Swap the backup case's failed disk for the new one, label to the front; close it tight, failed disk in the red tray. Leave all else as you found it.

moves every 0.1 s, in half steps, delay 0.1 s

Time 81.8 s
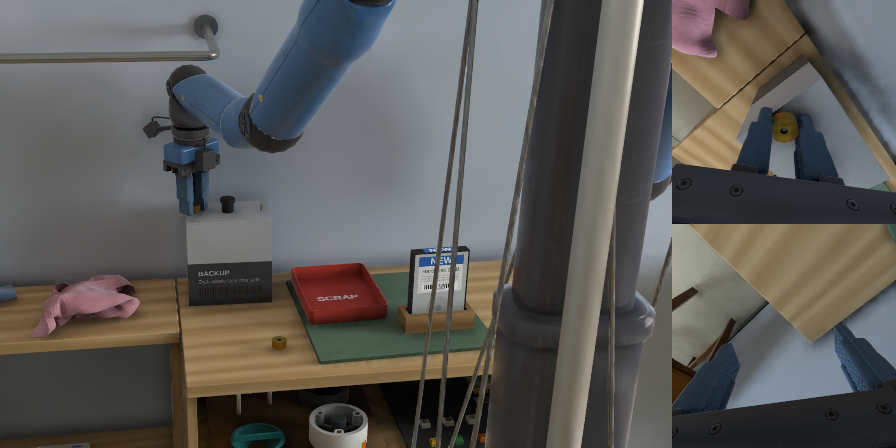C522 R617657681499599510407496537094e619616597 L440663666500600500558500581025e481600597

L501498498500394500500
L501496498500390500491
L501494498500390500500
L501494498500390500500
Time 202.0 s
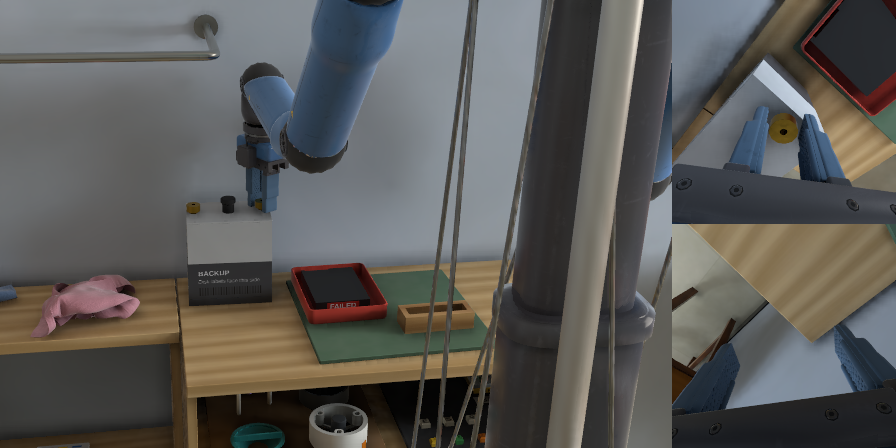C522 R617657681499599510407496537094e619616597 L471663671500600500568500427032e496606595

L501498498502516501500
L501500498500554500500
L501500498500592500500
L501500498500608500500
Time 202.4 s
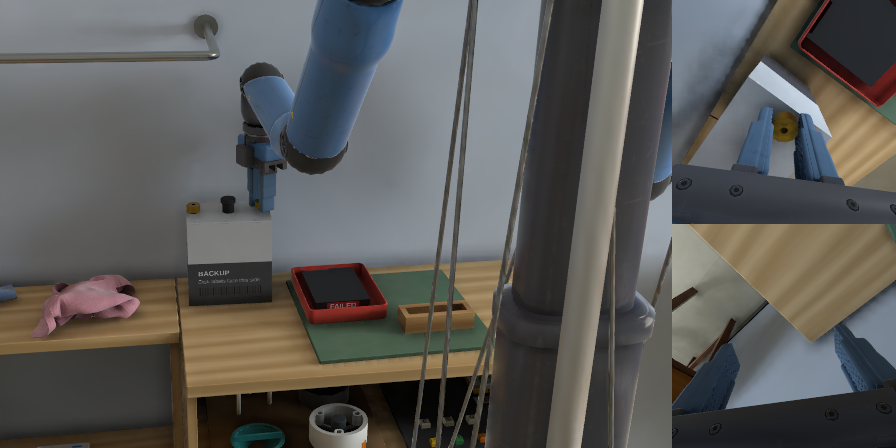C522 R617657681499599510407496537094e619616597 L471662671500600500552500415025e496607595

L501500498498610499491
L501500498498610499500
L501500498498610499500
L501500498498610499500
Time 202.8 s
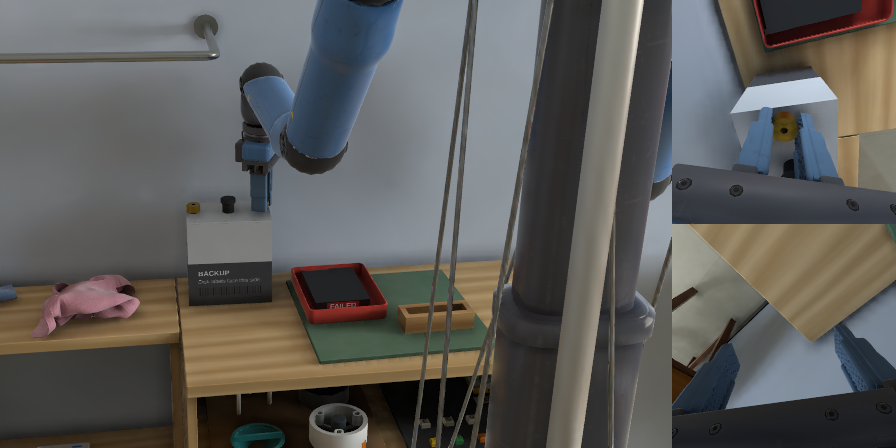C522 R617657681499599510407496537094e619616597 L471662671500600500472500404024e496607594

L501500498498610499500
L501500498498610499500
L501500498500612500500
L501500498500612500500
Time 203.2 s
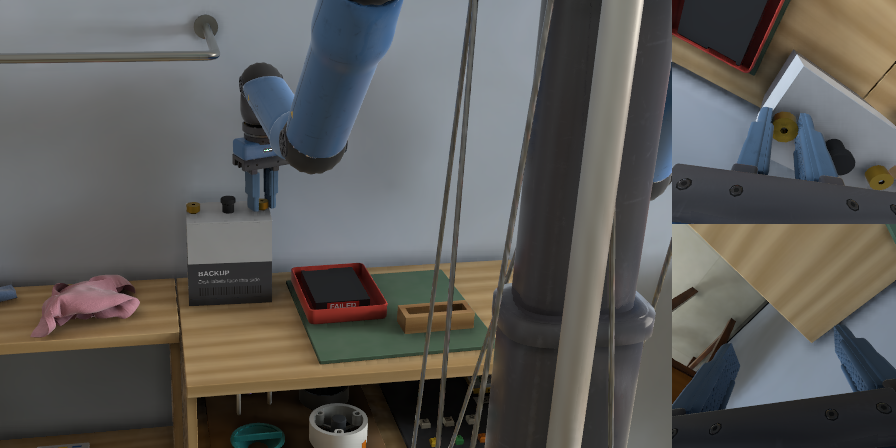C522 R617657681499599510407496537094e619616597 L471662671500600500410500457024e496607595

L499500497499610502500
L499500497499610502500
L499500497500610500500
L499500497500610500500
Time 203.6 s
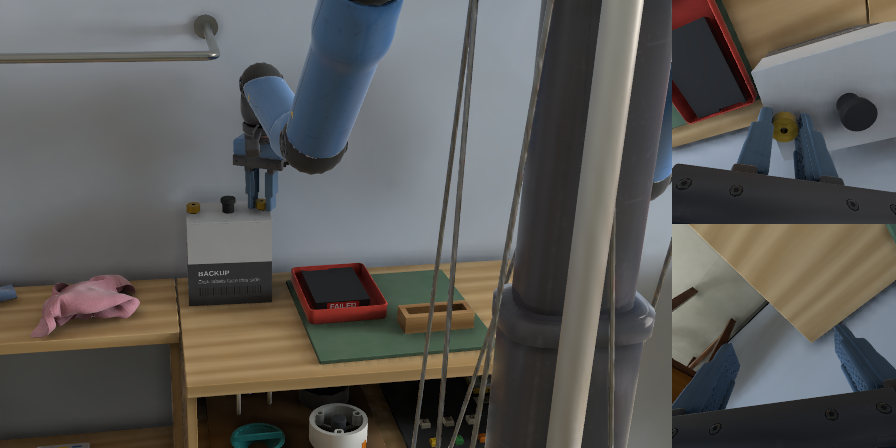C522 R617657681499599510407496537094e619616597 L471662671500600500408500540024e496607595

L499500497499610502500
L499500497499612502500
L499500497500612500500
L499500497500610500500
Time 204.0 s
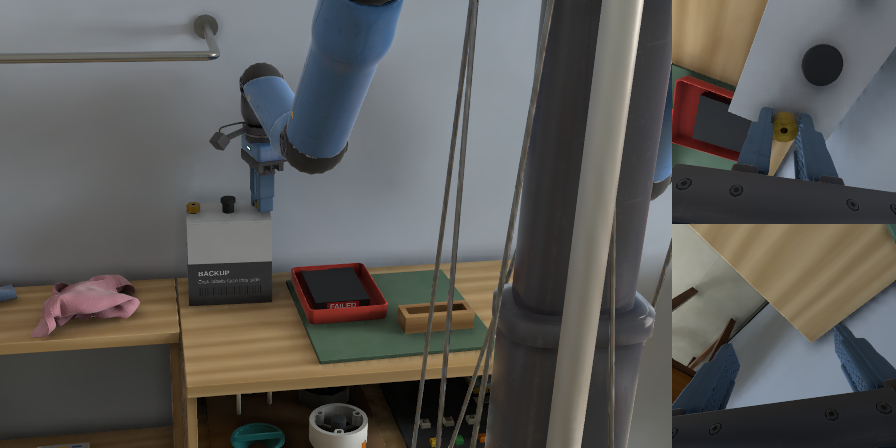C522 R617657681499599510407496537094e619616597 L471663671500600500469500595024e496607595

L498500499499610502500
L498500499500610500500
L498500499500602500500
L498500499500564500500
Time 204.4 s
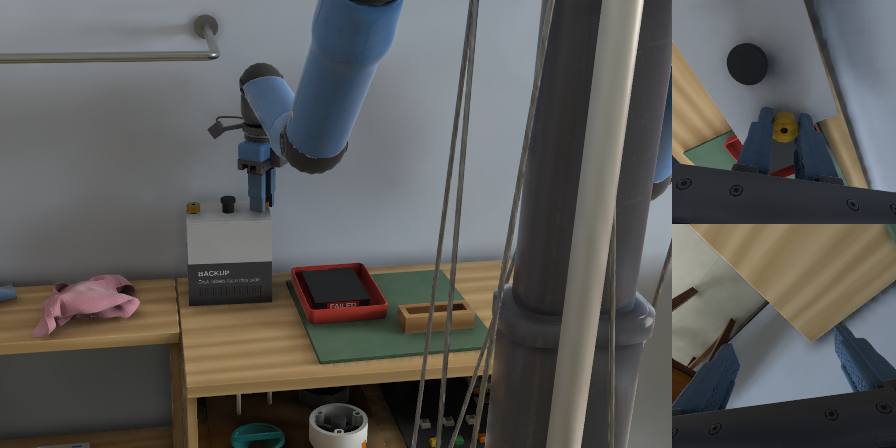C522 R617657681499599510407496536094e619616597 L471663671500600500551500586024e496607595

L498500499500522500500
hold
hold
L498500499500498500510
L498500499500498500508
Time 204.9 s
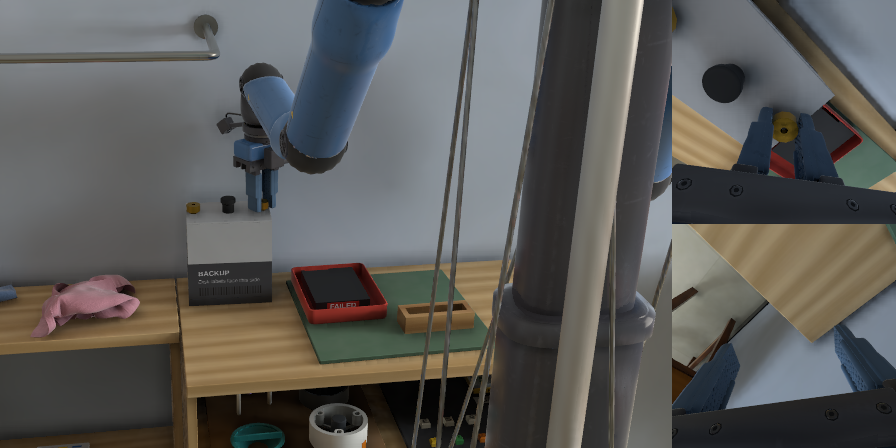C522 R617657681499599510407496537094e619616597 L471663671500600500573500568024e496607595

L498500499500496500500
L500500500500484500500
L500500500500446500500
L500500500500408500500
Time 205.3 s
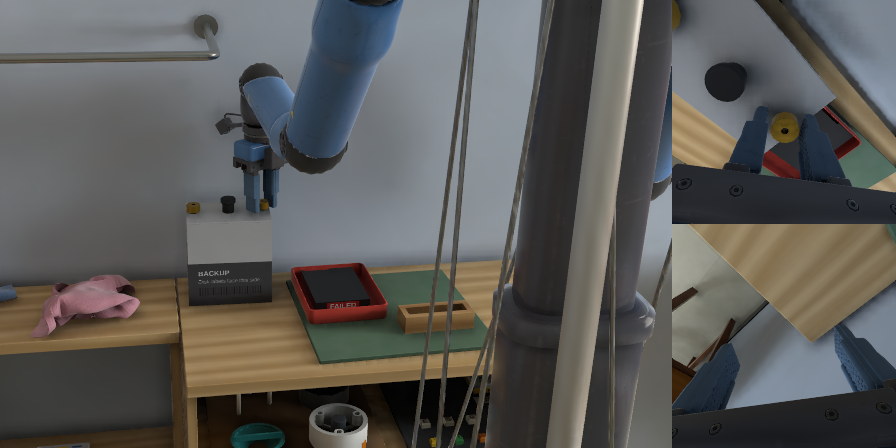C522 R617657681499599510407496536094e619616597 L471663671500600500569500572032e496607595

L500500500500392500500
L500498500500390500500
L500498500500388500500
L500498500500388500500
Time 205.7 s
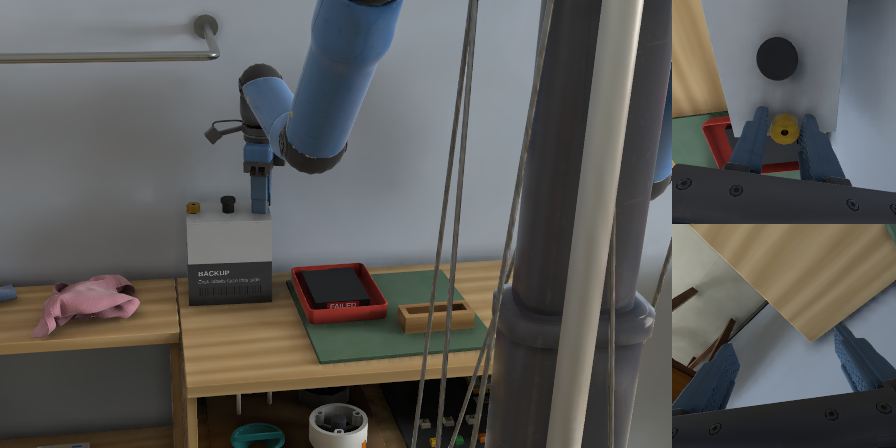C522 R617657681499599510407496536094e619616597 L471663671500600500499500600032e496607595

L501500498500388500500
L501500498500388500500
L500500500500390500500
L500500500500390500500
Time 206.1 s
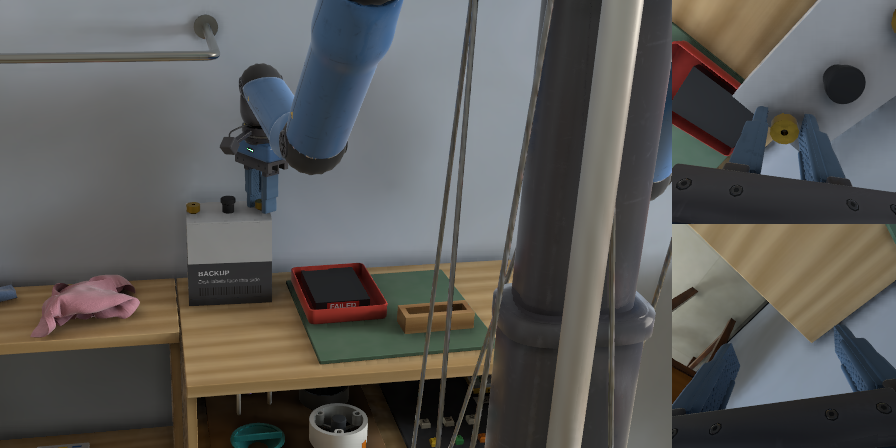C522 R617657681499599510407496537094e619616597 L471663671500600500423500564032e496607594

L500500500500388500500
L500498500500388500500
L500498500500388500500
L501500498500388500500
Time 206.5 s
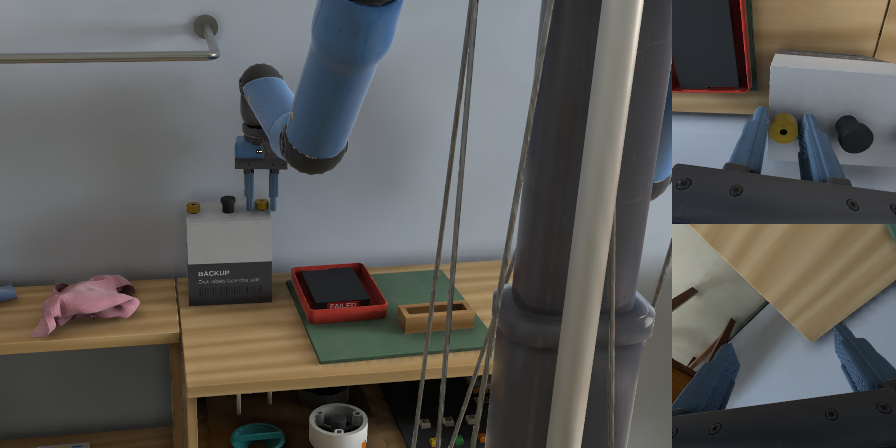C522 R617657681499599510407496537094e619616597 L471663671500600500401500485032e496607594

L501500498500390500500
L500500500500388500500
L500498500500388500500
L500498500500390500500
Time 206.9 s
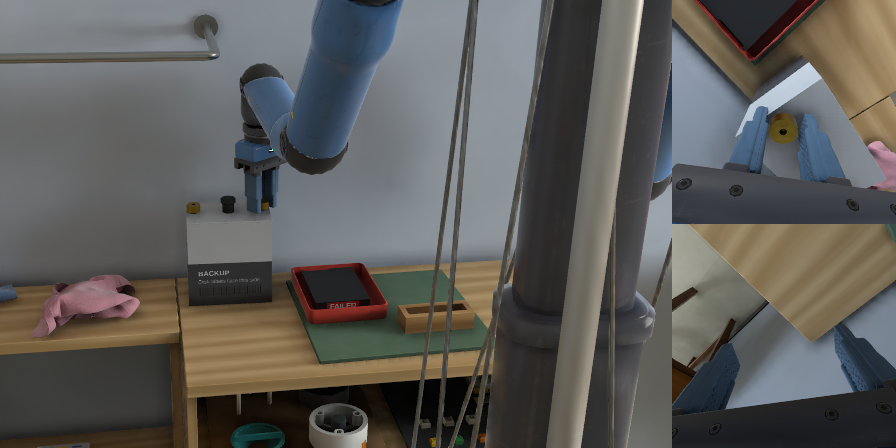C522 R617657681499599510407496537094e619616597 L471663671500600500447500415032e496607595

L500500500500388500500
L500500500500388500500
L500498500502390501500
L500498500502398501500
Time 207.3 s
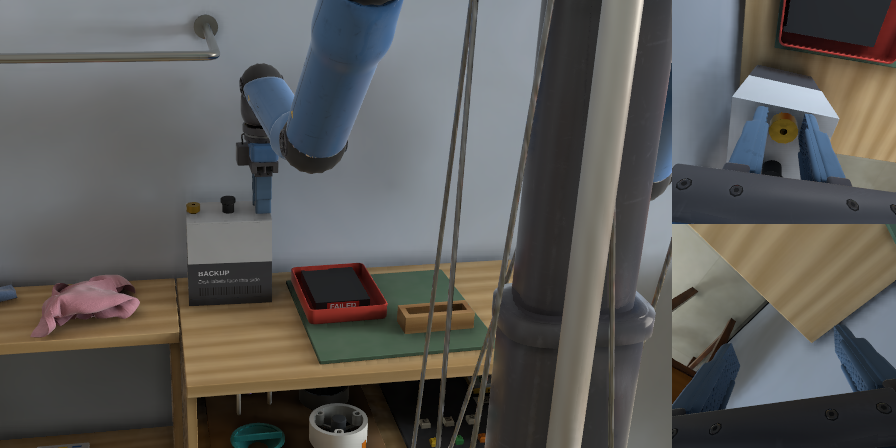C522 R617657681499599510407496537094e619616597 L471663671500600500530500404032e496607595

L501500498500436500500
L501500498500478500500
hold
hold
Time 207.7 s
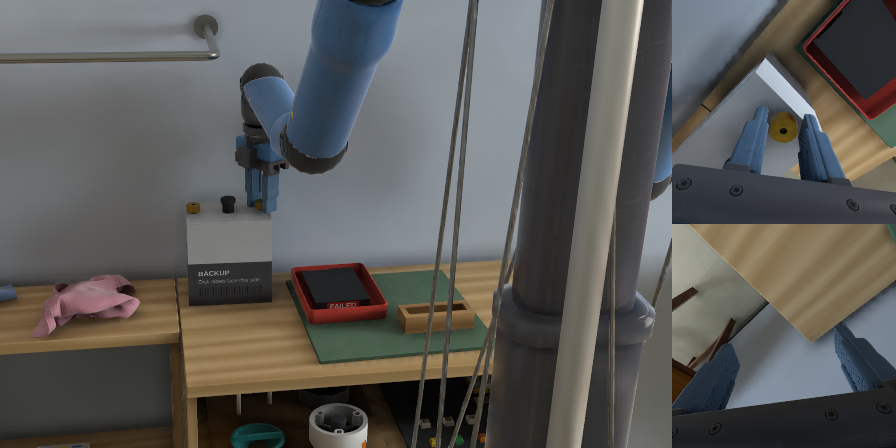C522 R617657681499599510407496537094e619616597 L471663671500600500572500430032e496607594

L500500500500502500485
hold
L500498500500504500500
L498498499500516500500
L500498500500554500500
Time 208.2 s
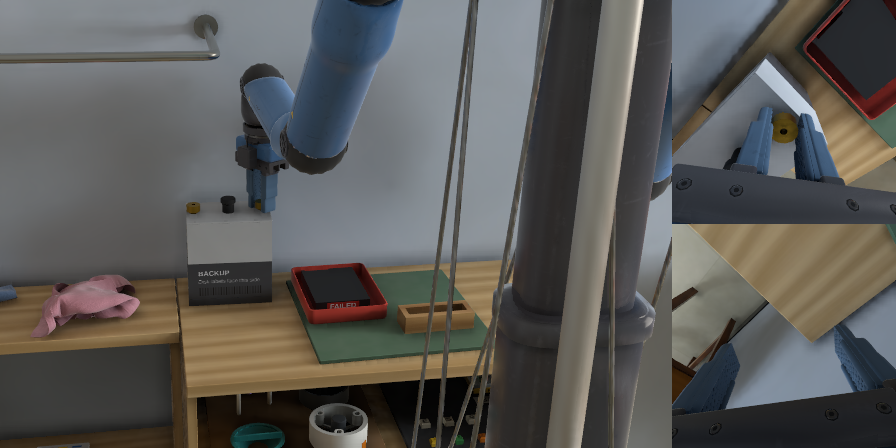C522 R617657681499599510407496537094e619616597 L471663671500600500570500429025e496607595

L500498500500592500500
L500498500500608500491
L500498500498612499500
L500498500498612499500
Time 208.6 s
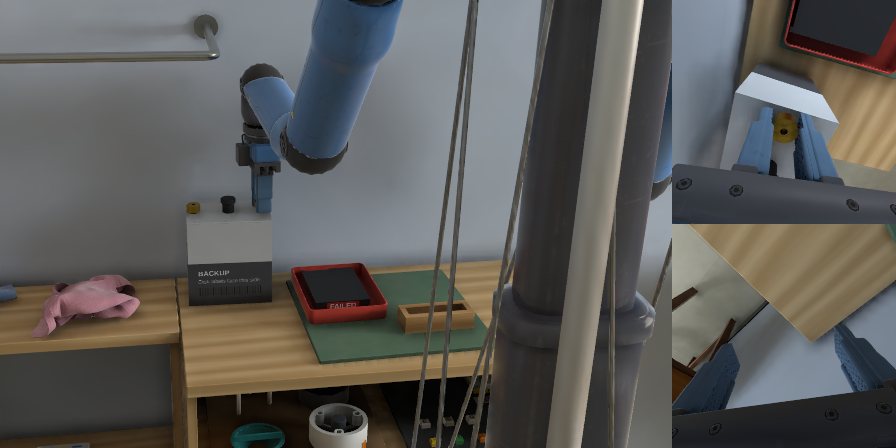C522 R617657681499599510407496537094e619616597 L471663671500600500518500402024e496607594

L500498500500612500500
L498498499500610500500
L498498499500610500500
L500498500500612500500
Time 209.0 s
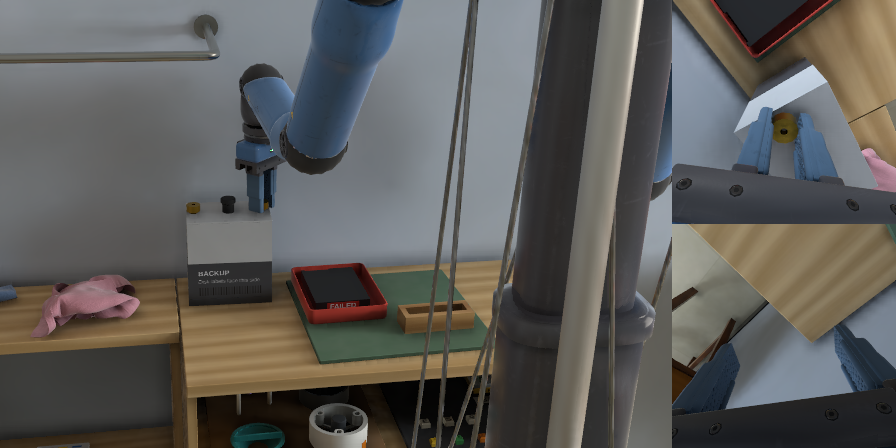C522 R617657681499599510407496537094e619616597 L471663671500600500438500422024e496607594

L500498500500612500500
L500498500500612500500
L498498499499612502500
L498498499499612502500
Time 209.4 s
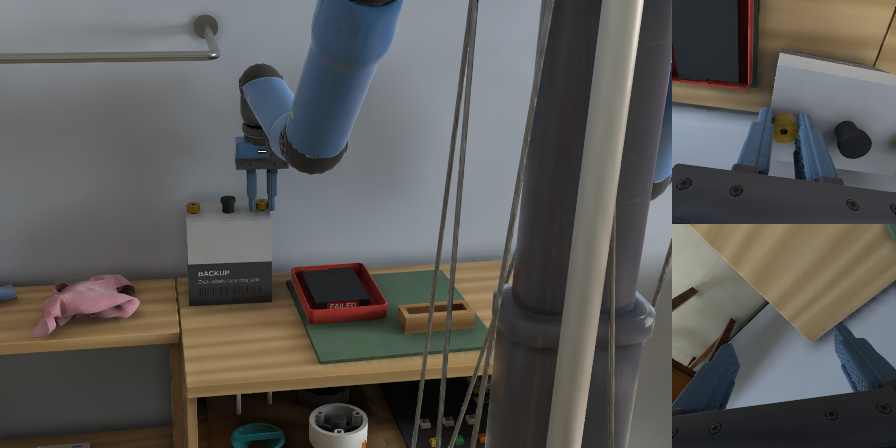C522 R617657681499599510407496537094e619616597 L471663671500600500400500496024e496607595

L498498499500610500500
L498498499500610500500
L498498499500612500500
L498500499500612500500
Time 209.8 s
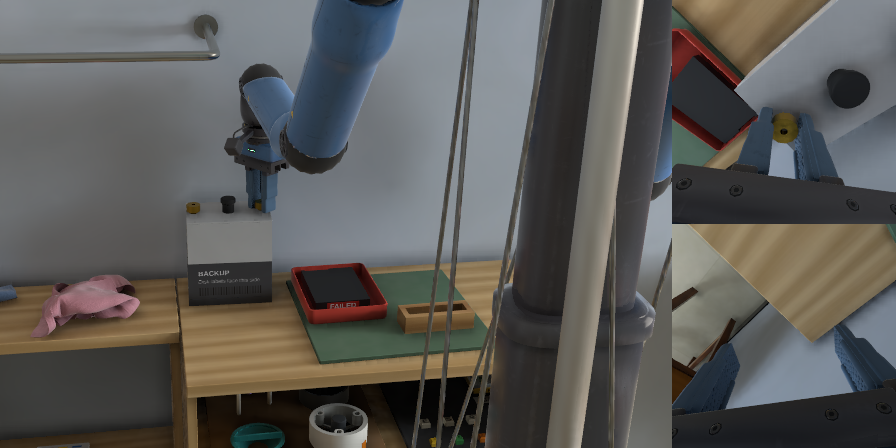C522 R617657681499599510407496537094e619616597 L471663671500600500431500573024e496607595

L500500500500612500500
L500500500500612500500
L498500499500612500500
L498500499500612500500
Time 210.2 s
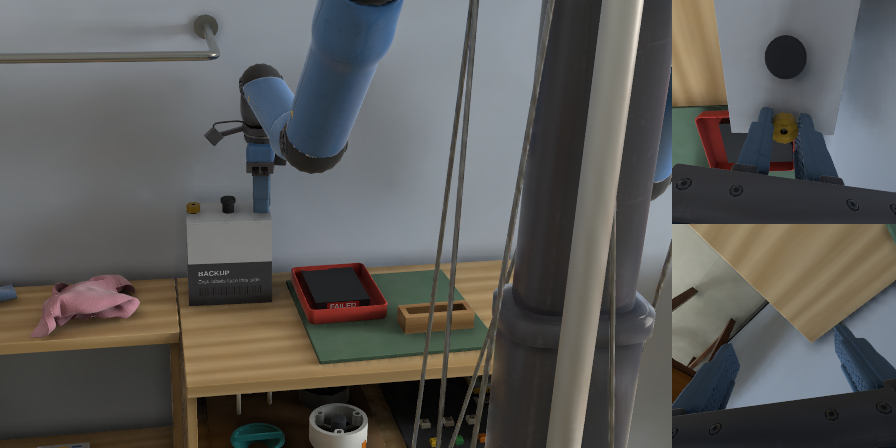C522 R617657681499599510407496536094e619616597 L471663671500600500511500599024e496607595

L498500499500604500500
L498500499500564500500
hold
hold
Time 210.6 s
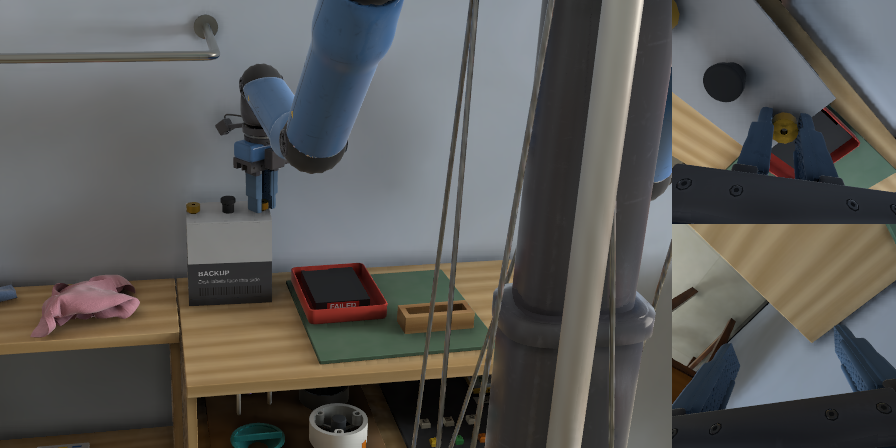C522 R617657681499599510407496537094e619616597 L471663671500600500572500569024e496607595

hold
L500500500500500500510
L500500500500498500508
L498500499500494500500
L498500499500484500500
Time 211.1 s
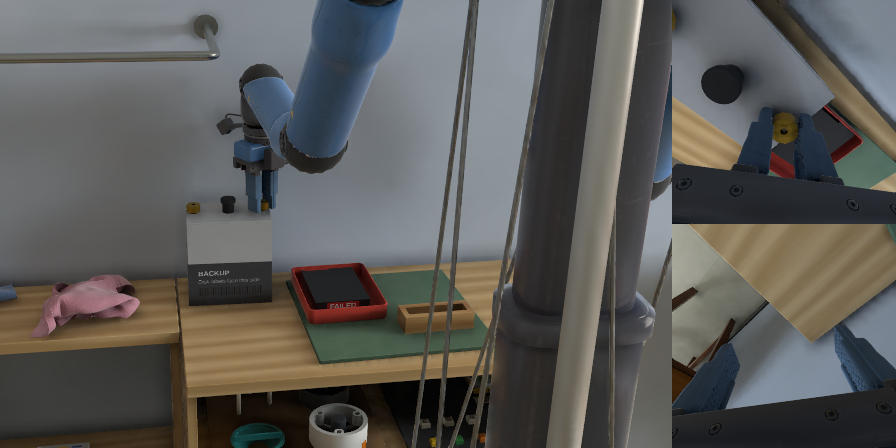C522 R617657681499599510407496536094e619616597 L471663671500600500573500569024e496607595

L498500499500446500500
L500498500500408500500
L501498498500394500500
L501498498500390500500
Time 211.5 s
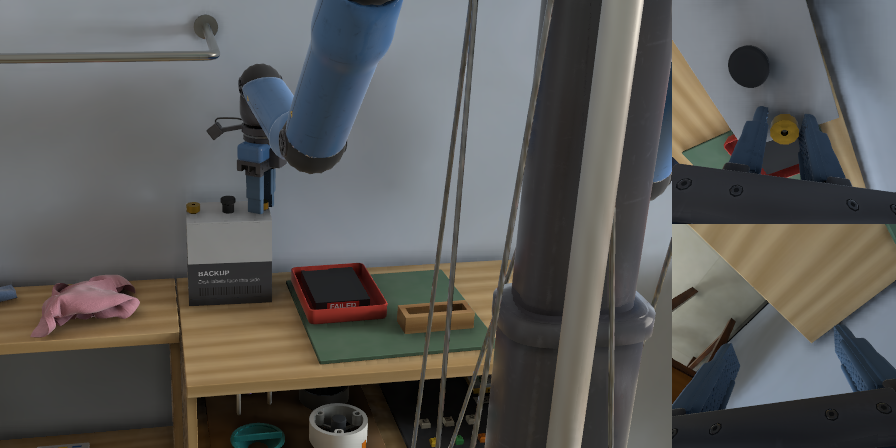C522 R617657681500599510407496536094e619616597 L471663671500600500531500595032e496607595

L501500498500390500500
L500500500500390500500
L500500500500390500500
L500500500500390500500
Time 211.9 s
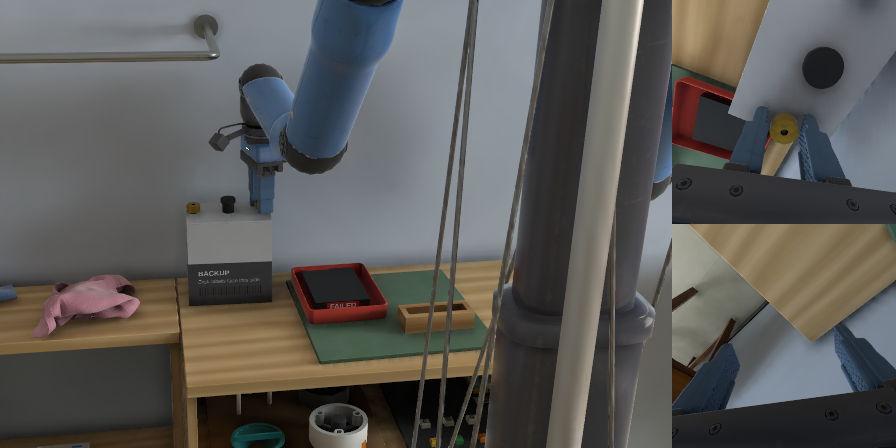C522 R617657681499599510407496537094e619616597 L471663671500600500450500586032e496607594

L500500500500388500500
L500500500500390500500
L500498500500390500500
L501498498500390500500
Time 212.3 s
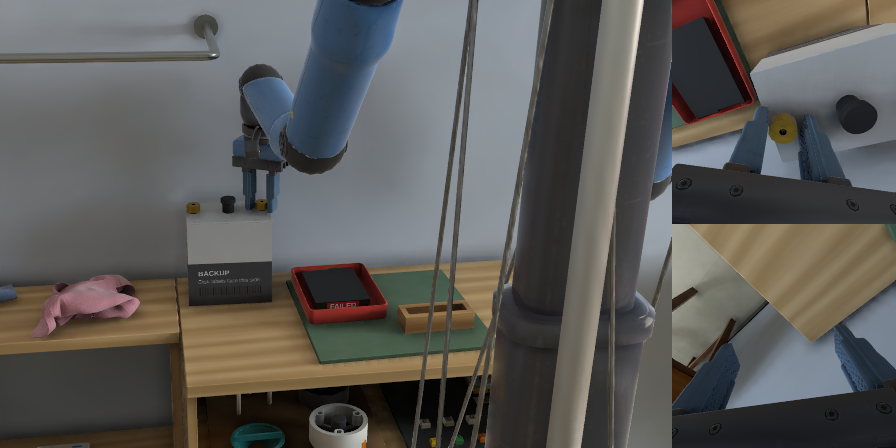C522 R617657681499599510407496537094e619616597 L471663671500600500402500519032e496607594

L501500498500390500500
L500500500500390500500
L500500500500388500500
L500498500500388500500
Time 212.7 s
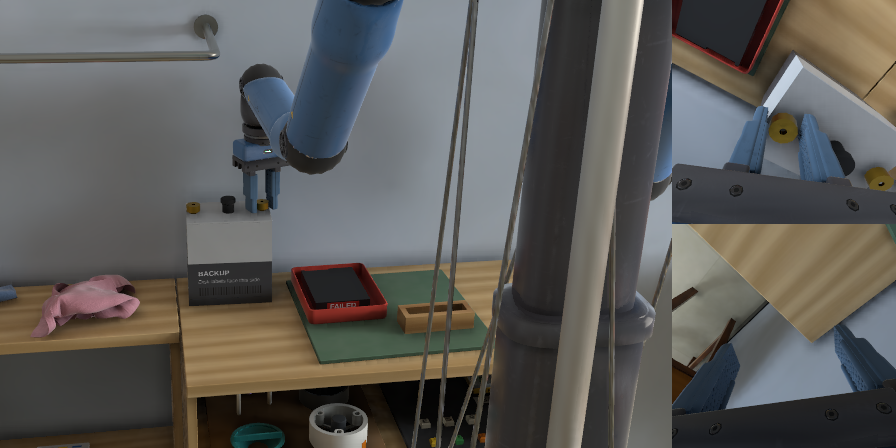C522 R617657681499599510407496537094e619616597 L471663671500600500421500439032e496607594

L500498500500390500500
L500500500500390500500
L501500498500390500500
L500498500500390500500
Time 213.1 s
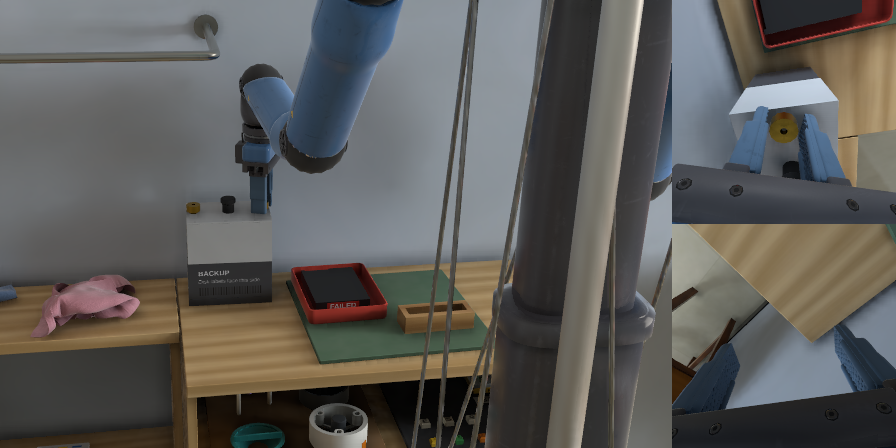C522 R617657681499599510407496537094e619616597 L471663671500600500494500400032e496607595

L500498500502390501500
L500500500502398501500
L501500498500436500500
hold
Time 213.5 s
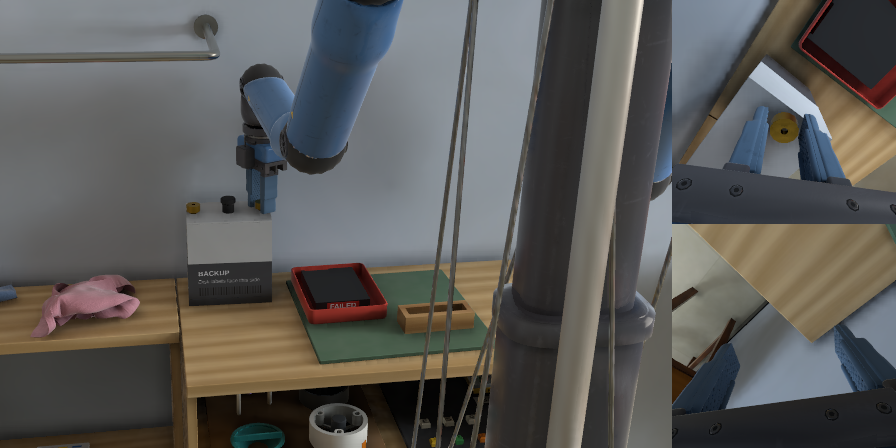C522 R617657681499599510407496537094e619616597 L471663671500600500565500424032e496607595

hold
L500500500500500500500
hold
L500498500500500500485
hold
L500498500500502500500
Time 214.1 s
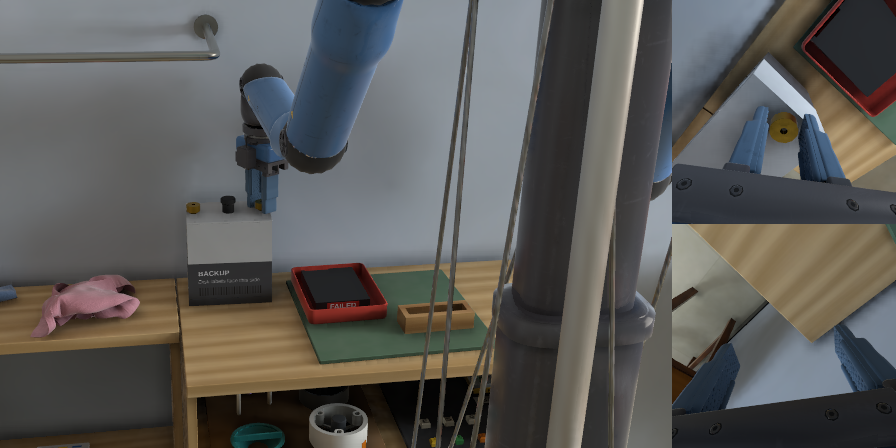C522 R617657681499599510407496537094e619616597 L471663671500600500568500427032e496607595

L500500500500506500500
L500500500500516500500
L500500500500552500500
L500500500500590500491
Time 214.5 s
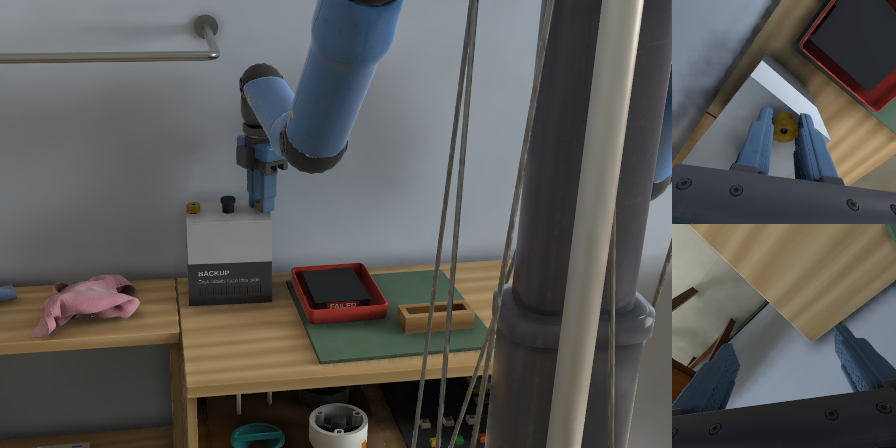C522 R617657681499599510407496537094e619616597 L471663671500600500559500419024e496607595

L500500500500608500500
L500500500500610500500
L500500500500610500500
L500500500500610500500
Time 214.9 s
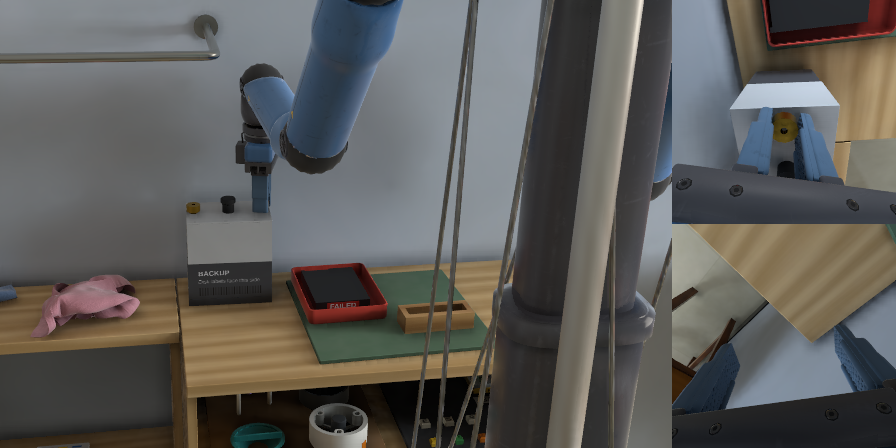C522 R617657681499599510407496537094e619616597 L471663671500600500483500402024e496607595

L500500500500610500500
L500500500498612499500
L500500500498612499500
L500500500500610500500
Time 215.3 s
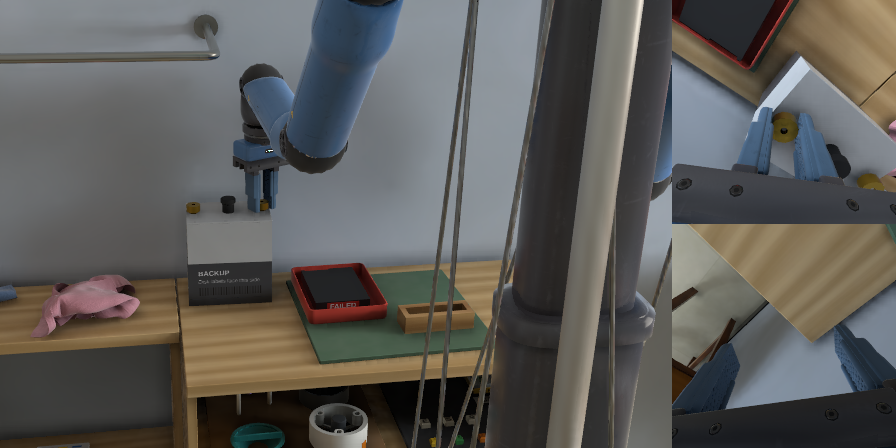C522 R617657681499599510407496537094e619616597 L471663671500600500414500448024e496607595

L500500500500610500500
L500500500500610500500
L498500499500610500500
L498500499500610500500
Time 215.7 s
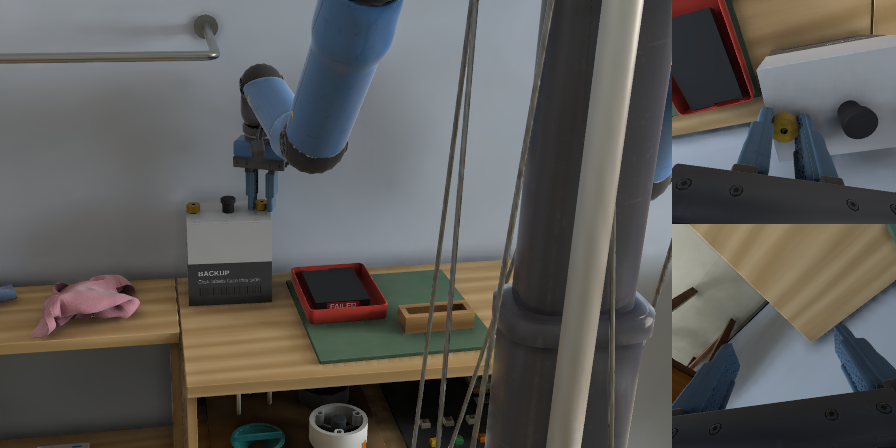C522 R617657681499599510407496537094e619616597 L471663671500600500405500530024e496607595

L498500499500610500500
L498500499500612500500
L498500499500612500500
L498500499500610500500
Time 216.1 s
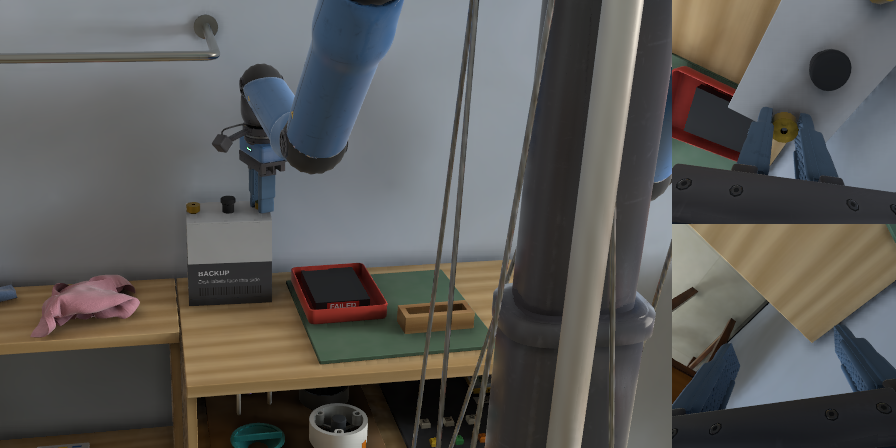C522 R617657681499599510407496537094e619616597 L471663671500600500460500592024e496607595

L498500499500610500500
L498500499500610500500
L498500499500610500500
L498500499500602500500
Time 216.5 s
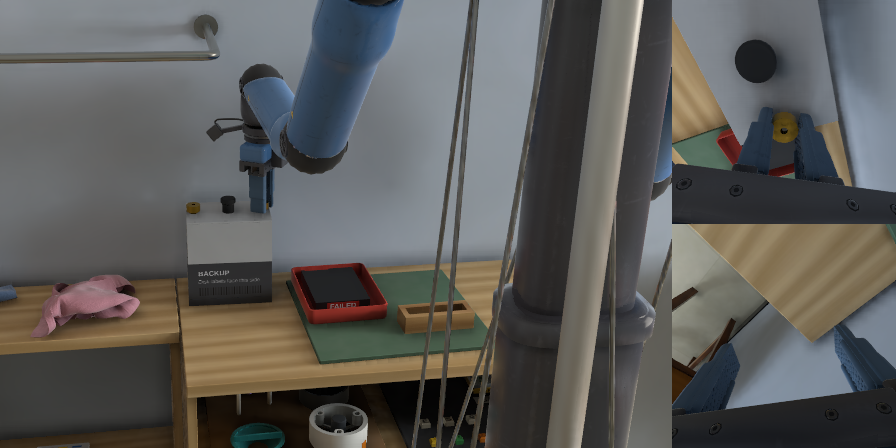C522 R617657681499599510407496537094e619616597 L471663671500600500542500591024e496607595

L498500499500564500500
hold
hold
hold
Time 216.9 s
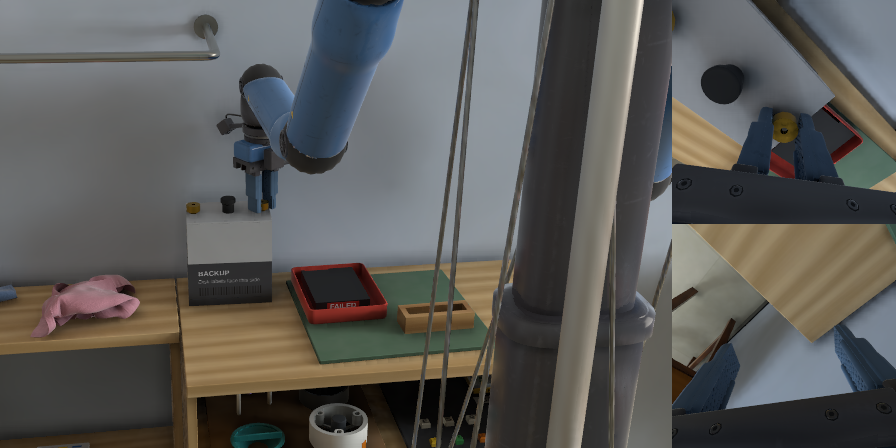C522 R617657681499599510407496537094e619616597 L471663671500600500573500568024e496607595

L500500500500498500510
L500500500500498500508
L498500499500494500500
L498500499500484500500
L500500500500448500500
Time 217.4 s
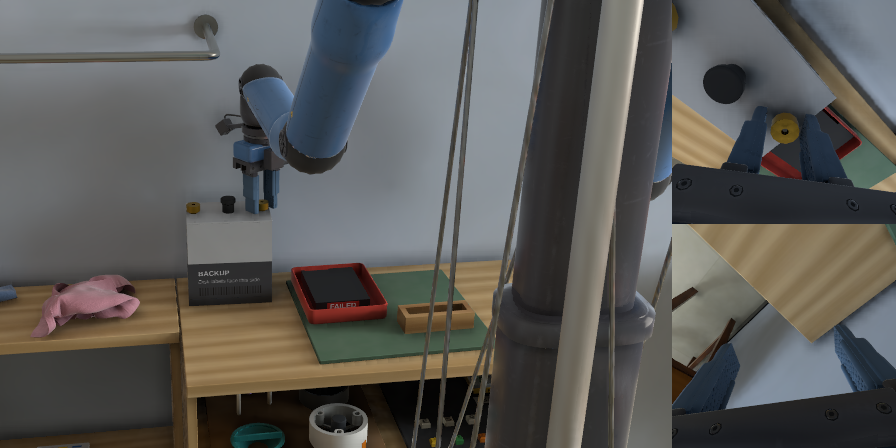C522 R617657681499599510407496536094e619616597 L471663671500600500571500571034e496607594

L502500501500410500500
L502498501500394500500
L500498500500390500500
L500498500500388500500
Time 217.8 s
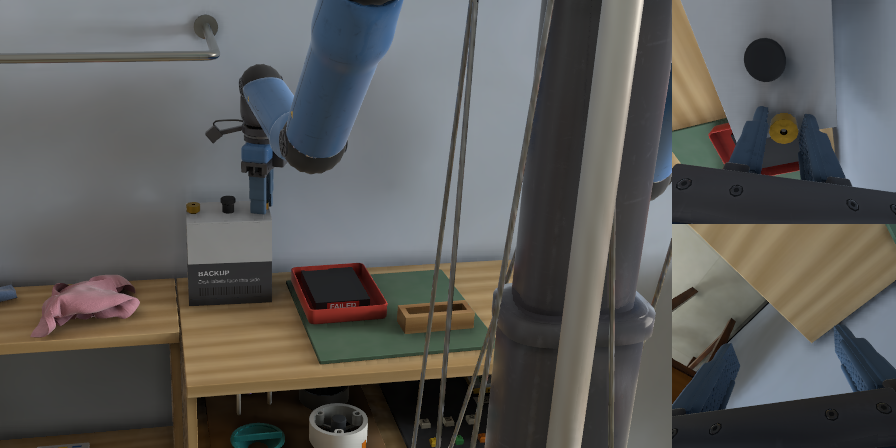C522 R617657681499599510407496537094e619616597 L471663671500600500511500599032e496607595

L500500500500388500500
L501500498500390500500
L501500498500390500500
L500500500500390500500
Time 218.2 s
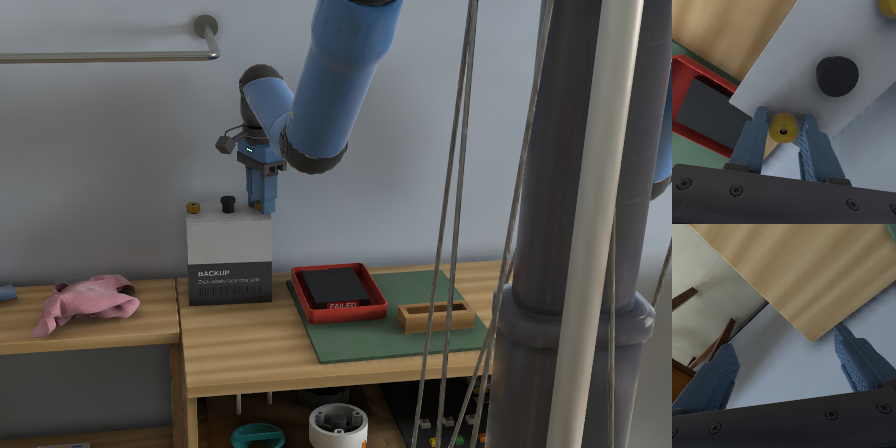C522 R617657681499599510407496537094e619616597 L471663671500600500433500574032e496607594

L500500500500390500500
L500498500500388500500
L500498500500388500500
L500500500500390500500
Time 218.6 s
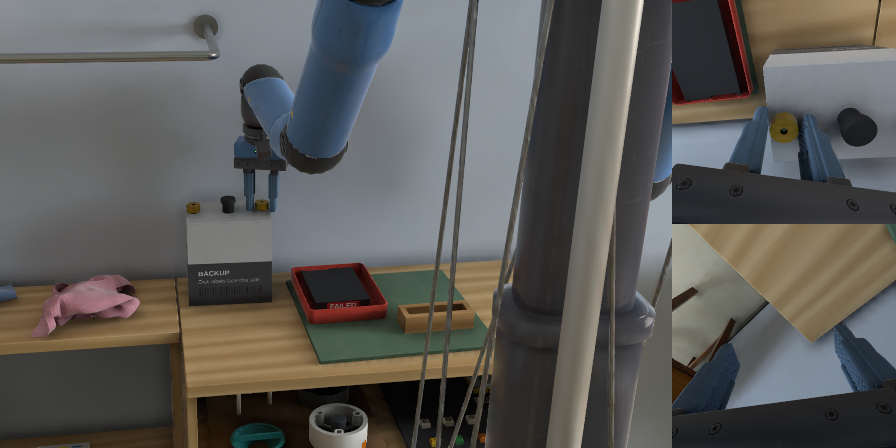C522 R617657681499599510407496537094e619616597 L471663671500600500400500497032e496607595

L501500498500390500500
L499498497500390500500
L498498499500390500500
L500500500500390500500
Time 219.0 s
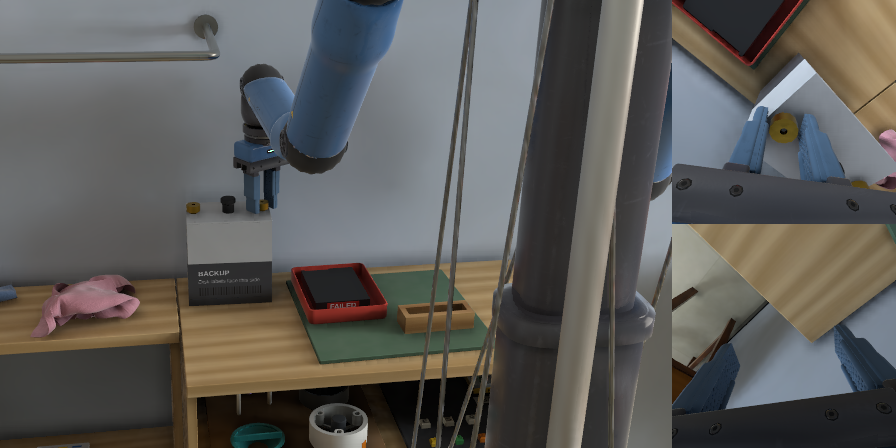C522 R617657681499599510407496537094e619616597 L471663671500600500436500423032e496607595

L500500500500390500500
L500500500500390500500
L500498500502390501500
L500498500502390501500
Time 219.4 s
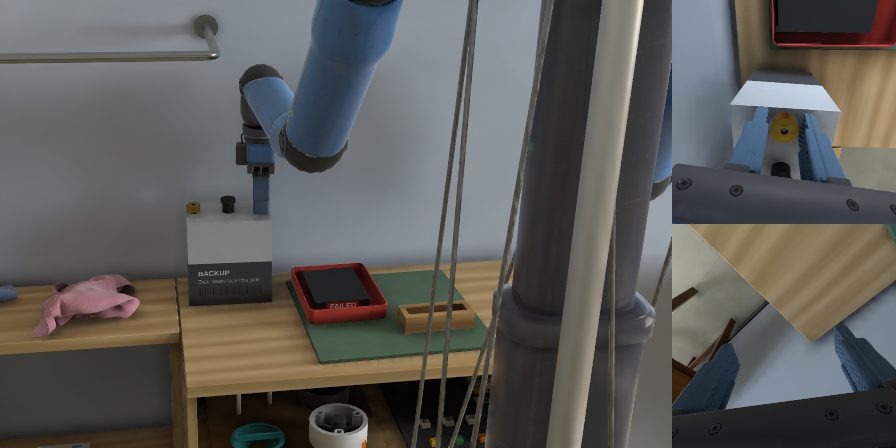C522 R617657681499599510407496537094e619616597 L471663671500600500515500401032e496606595

L501500498500398500500
L501500498500436500500
hold
hold
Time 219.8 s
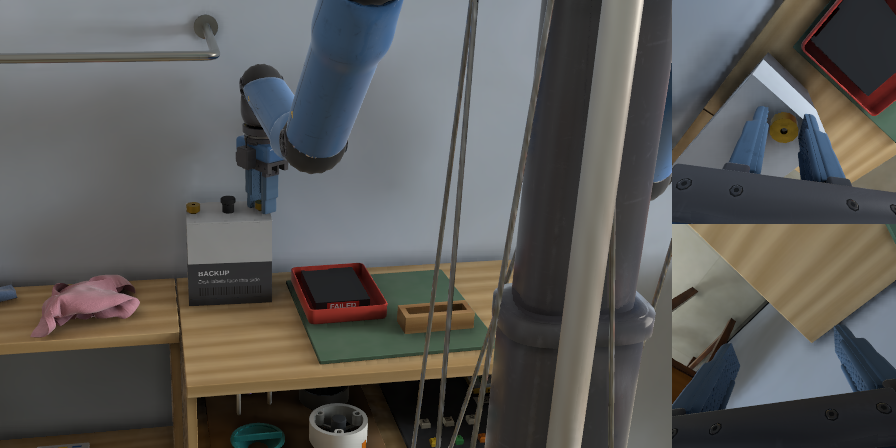C522 R617657681499599510407496537094e619616597 L471663671500600500568500427032e496607595

L500500500500500500500
hold
L500498500500500500485
hold
L500498500500502500500
L500498500500506500500
L500500500500516500500
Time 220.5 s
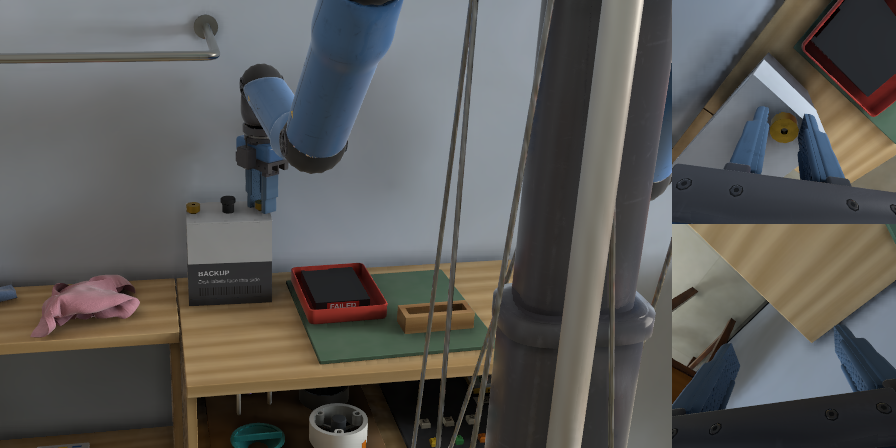C522 R617657681499599510407496537094e619616597 L471663671500600500567500426025e496607595

L500500500500552500500
L500500500500590500500
L500500500500608500491
L500500500500612500500
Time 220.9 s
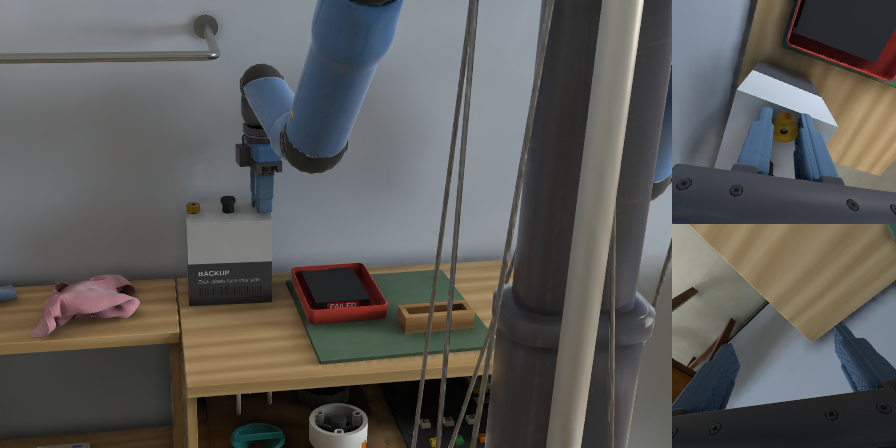C522 R617657681499599510407496537094e619616597 L471663671500600500525500403024e496607595

L500500500500610500500
L500500500500610500500
L500500500500610500500
L500500500498610499500
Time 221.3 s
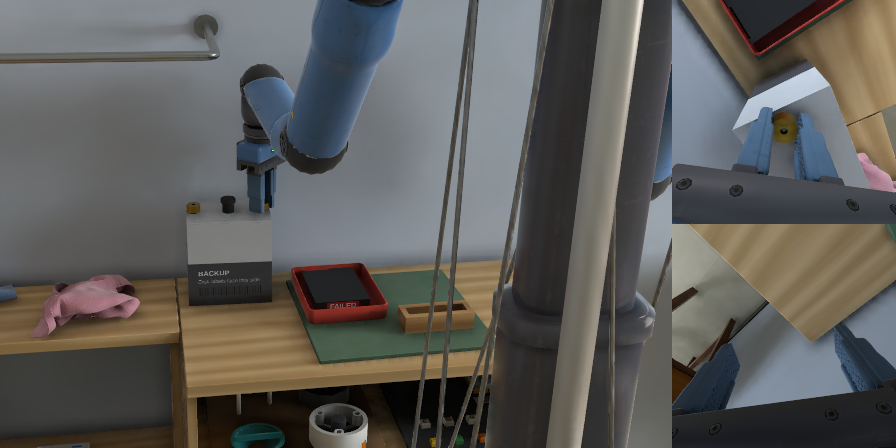C522 R617657681499599510407496537094e619616597 L471663671500600500443500418024e496607595

L500500500498610499500
L500500500500610500500
L500500500500612500500
L500500500500612500500
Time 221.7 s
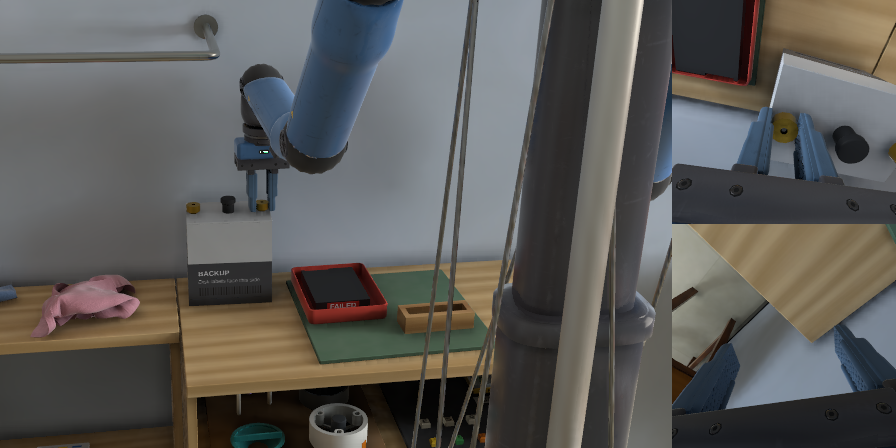C522 R617657681499599510407496537094e619616597 L471663671500600500401500488024e496607595

L500500500500610500500
L500500500500610500500
L500500500500610500500
L500500500500610500500
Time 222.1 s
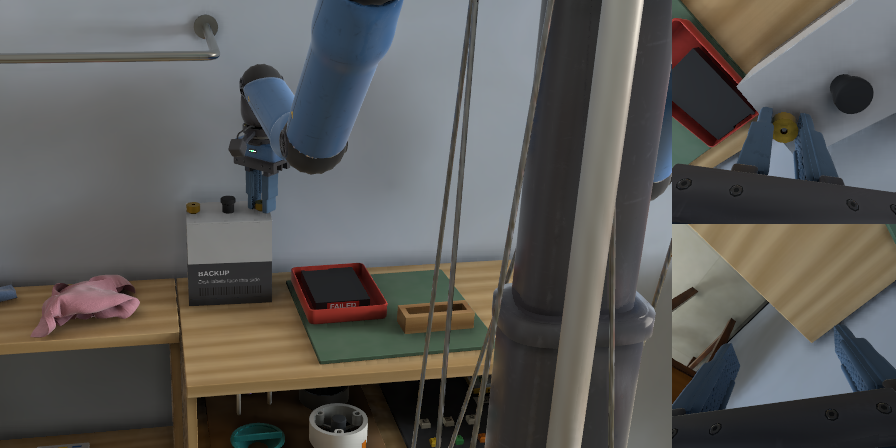C522 R617657681499599510407496537094e619616597 L471663671500600500425500567024e496607595

L500500500500610500500
L500500500500610500500
L500500500500610500500
L500500500500610500500
